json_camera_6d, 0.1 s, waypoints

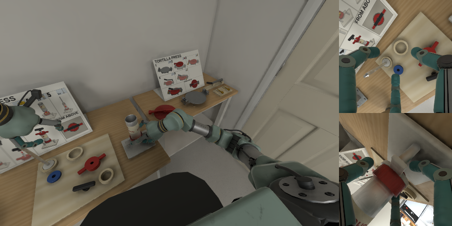R -154 125 627, -78 41 46, 25 90 -37, 76, tips 0 -51 147, 31 18 147, -44 25 147. L -443 62 439, -15 36 92, 96 -16 22, 62, tips 0 39 147, 34 -20 147, -34 -19 146. Base. Camera 575, 0 -72 -69
{"right": {"position": [-0.154, 0.125, 0.627], "rotation": [0.567, 0.172, 0.805, 0.252, 0.895, -0.368], "gripper": 0.076, "thumb": [0.000, -0.051, 0.147], "index": [0.031, 0.018, 0.147], "middle": [-0.044, 0.025, 0.147]}, "left": {"position": [-0.443, 0.062, 0.439], "rotation": [-0.228, -0.917, 0.327, 0.962, -0.161, 0.219], "gripper": 0.062, "thumb": [0.000, 0.039, 0.147], "index": [0.034, -0.020, 0.147], "middle": [-0.034, -0.019, 0.146]}, "base": [0.000, 0.000, 0.000]}

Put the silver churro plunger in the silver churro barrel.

{"right": {"position": [-0.154, 0.124, 0.627], "rotation": [0.572, 0.175, 0.801, 0.239, 0.899, -0.367], "gripper": 0.075, "thumb": [0.000, -0.051, 0.147], "index": [0.031, 0.018, 0.147], "middle": [-0.044, 0.026, 0.147]}, "left": {"position": [-0.542, 0.093, 0.423], "rotation": [-0.430, -0.665, 0.611, 0.903, -0.304, 0.304], "gripper": 0.062, "thumb": [0.000, 0.039, 0.147], "index": [0.034, -0.019, 0.147], "middle": [-0.034, -0.019, 0.146]}, "base": [0.000, 0.000, 0.000]}
